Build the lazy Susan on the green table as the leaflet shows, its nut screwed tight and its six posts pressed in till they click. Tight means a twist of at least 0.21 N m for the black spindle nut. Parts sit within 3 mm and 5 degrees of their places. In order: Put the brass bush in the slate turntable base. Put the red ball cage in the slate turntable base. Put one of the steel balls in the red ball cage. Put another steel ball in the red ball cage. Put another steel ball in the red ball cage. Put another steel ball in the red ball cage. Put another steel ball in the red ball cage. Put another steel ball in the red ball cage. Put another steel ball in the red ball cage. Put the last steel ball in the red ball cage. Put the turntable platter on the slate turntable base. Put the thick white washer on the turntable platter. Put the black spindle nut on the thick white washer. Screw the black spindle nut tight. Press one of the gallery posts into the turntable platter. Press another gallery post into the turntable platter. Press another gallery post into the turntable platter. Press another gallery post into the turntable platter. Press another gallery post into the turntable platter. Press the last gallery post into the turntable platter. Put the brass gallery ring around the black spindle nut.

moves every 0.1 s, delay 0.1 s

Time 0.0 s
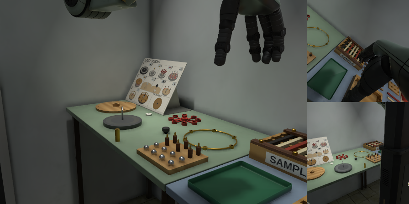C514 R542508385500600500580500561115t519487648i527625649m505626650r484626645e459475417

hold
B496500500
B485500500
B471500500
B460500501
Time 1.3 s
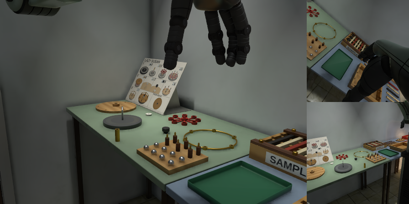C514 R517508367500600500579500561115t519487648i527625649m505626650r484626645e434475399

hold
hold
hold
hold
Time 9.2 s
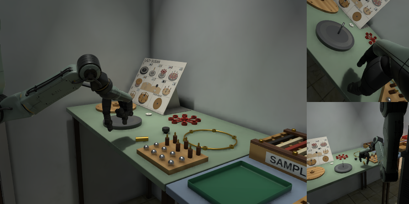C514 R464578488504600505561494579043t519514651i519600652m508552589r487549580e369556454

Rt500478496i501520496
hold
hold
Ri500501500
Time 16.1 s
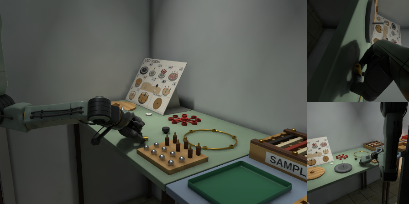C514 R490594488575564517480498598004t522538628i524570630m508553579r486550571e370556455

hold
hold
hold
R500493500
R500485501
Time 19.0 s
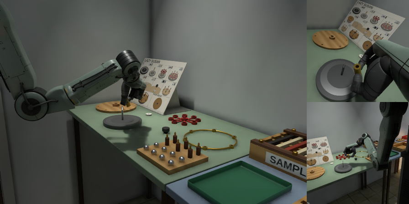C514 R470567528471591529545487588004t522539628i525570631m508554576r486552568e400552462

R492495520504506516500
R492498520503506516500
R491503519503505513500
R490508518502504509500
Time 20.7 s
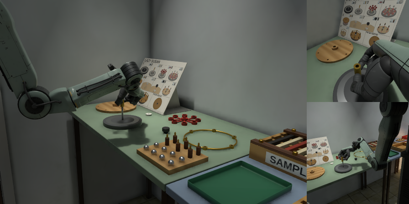C514 R463572541450578538557497582004t522539628i525570630m508554576r486552568e399552464

hold
hold
hold
hold
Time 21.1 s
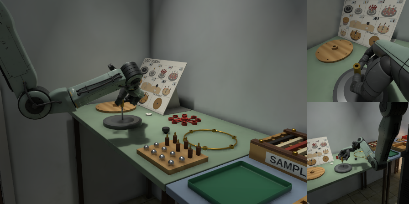C514 R463572541450578538557497582004t523538629i525569631m508554576r486552568e399552464

hold
hold
R501500500
R501501500
hold
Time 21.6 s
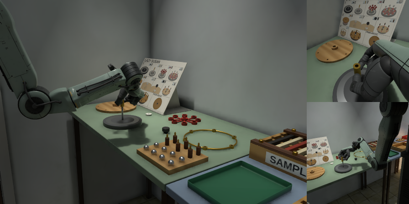C514 R463572541450578538557497582004t523538629i525569631m508554576r486552568e399552465

R499501501
R499502500
R499502500
R499502499
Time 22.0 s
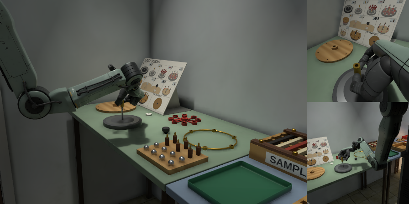C514 R463572541450578538557497582004t524539629i525569630m508554576r486552568e399552465

hold
R499502499t500506498
R500501499
hold
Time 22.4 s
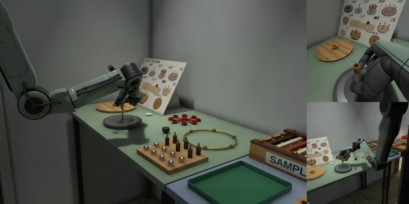C514 R463573541450578538557497582004t523538629i525569630m508554576r486552568e399552464

R501501499
R501502500
R501502501
R500502501
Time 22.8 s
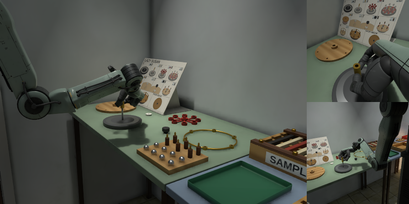C514 R463573541450578538557497582004t523539629i525569630m508554576r486552568e399552464

R499502501
hold
hold
R501500500
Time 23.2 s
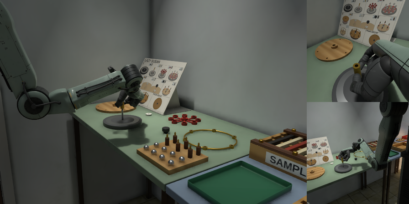C514 R463574541450578538557497582004t523538629i525569630m508554576r486552568e399552464

R501499501500501500500
R500500501
R498502501
R498503500
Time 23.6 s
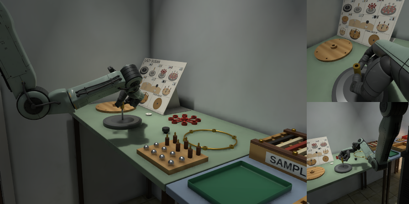C514 R463574541450578538558497581004t523538629i525569630m508554576r486552568e398552464

R499504499
R501505498
R502505499
R502504501
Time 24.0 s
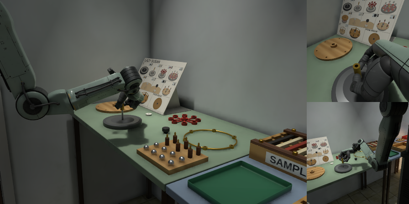C514 R463576541450578538558497581004t523538629i525569630m508554576r486552568e398552464

R501504502
R499504502
R498504501
R498506500
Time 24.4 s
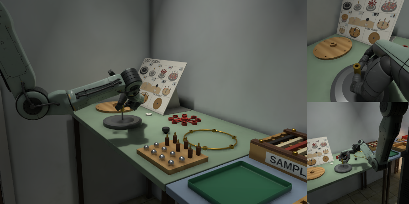C514 R463578541450578538558497581004t523538629i525569630m508554576r486552568e398552464

R499507499
R500508499
R501509499
R501510500
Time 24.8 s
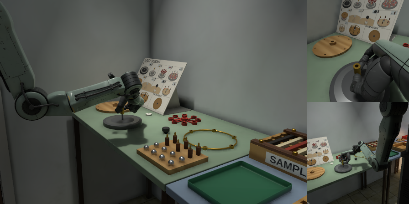C514 R463581541450578538558497582004t523538629i525569630m508554576r486552568e397552464

R500510501
R499509501
R500508501
R500505500
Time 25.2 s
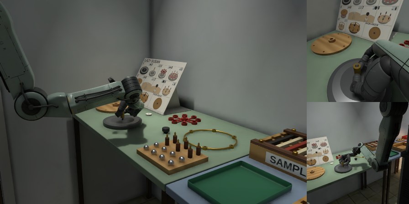C514 R463585541450578538558497582004t523538629i525569630m508554576r486552568e397552464

hold
hold
hold
R500501500
R500502501
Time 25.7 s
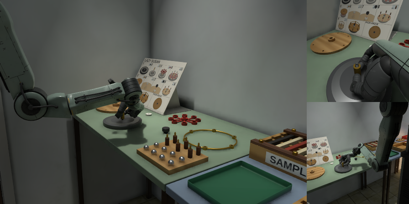C514 R463586541450578538558497581004t523538629i525569630m508554576r486552568e397552463

R500502501
R500501500
hold
hold
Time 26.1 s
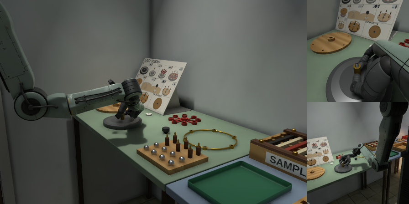C514 R463587541450578538558497581004t523538629i525569630m508554576r486552568e397552464

hold
Rt500503499i500497499
Rt500499500i500499500
Ri500501500
R500499500
R500495500t500499500i500501500
R500490500i500501500
R500484500t500494501i499505499m500500501r500500501
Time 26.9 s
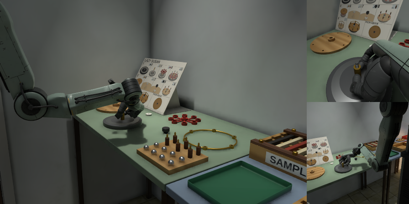C514 R463586541450578538558497581007t522537629i524571631m508554576r486552568e397552464

R500479500t500492499i499511499m500499506r500498505
R500482500t500491501i498512500m500498509r501497508
R500489500t500497499m500498509r501497508
R500495500m500500506r500499506
